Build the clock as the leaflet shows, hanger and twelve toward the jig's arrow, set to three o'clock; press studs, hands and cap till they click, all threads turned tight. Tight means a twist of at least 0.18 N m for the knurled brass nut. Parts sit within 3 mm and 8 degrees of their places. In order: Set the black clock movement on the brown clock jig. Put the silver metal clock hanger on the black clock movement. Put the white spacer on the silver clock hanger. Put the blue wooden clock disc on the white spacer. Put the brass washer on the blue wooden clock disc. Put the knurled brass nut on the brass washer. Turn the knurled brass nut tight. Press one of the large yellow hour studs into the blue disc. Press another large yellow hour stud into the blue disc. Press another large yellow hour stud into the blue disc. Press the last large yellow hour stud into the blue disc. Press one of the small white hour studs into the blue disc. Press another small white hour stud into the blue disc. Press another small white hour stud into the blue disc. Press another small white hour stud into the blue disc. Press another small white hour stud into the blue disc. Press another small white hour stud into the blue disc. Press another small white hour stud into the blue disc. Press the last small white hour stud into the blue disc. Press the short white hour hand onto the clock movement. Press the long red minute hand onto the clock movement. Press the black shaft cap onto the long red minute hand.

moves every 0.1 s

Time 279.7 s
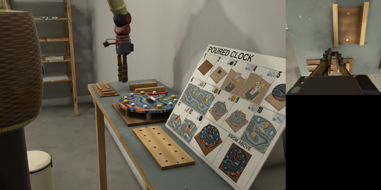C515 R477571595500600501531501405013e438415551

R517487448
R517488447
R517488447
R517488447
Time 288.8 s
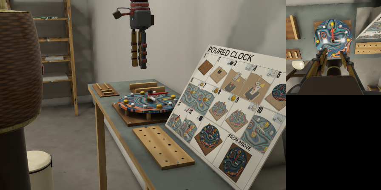C515 R497538512502600500531500405049e446378496

R493490497
hold
hold
R499498499
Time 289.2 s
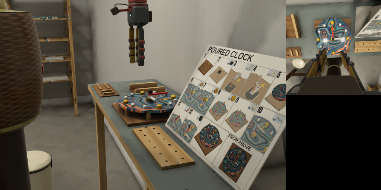C515 R495535511501600500531500405050e444376496

hold
hold
hold
hold
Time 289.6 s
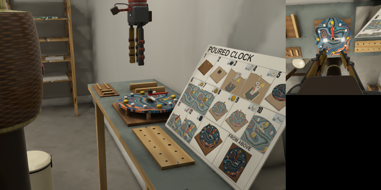C515 R495535511501600500531500405050e444376496

hold
hold
hold
hold
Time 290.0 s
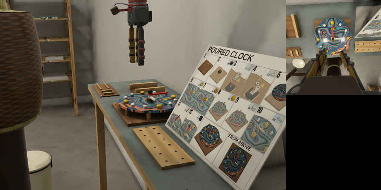C515 R495535511501600500531500405050e444376496

done
